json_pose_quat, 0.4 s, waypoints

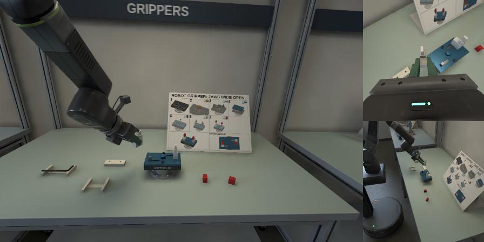R 544 -111 131, 64 -32 -70, -46 -89 -2, 17. Base. Camera -1 -278 396, 95 0 -32, 1 -100 4
{"arm": {"position": [0.544, -0.111, 0.131], "rotation": [0.084, 0.894, -0.219, 0.381], "gripper": 0.017}, "base": [0.000, 0.000, 0.000]}

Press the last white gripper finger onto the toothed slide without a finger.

{"arm": {"position": [0.510, -0.130, 0.151], "rotation": [0.043, 0.912, -0.124, 0.388], "gripper": 0.000}}
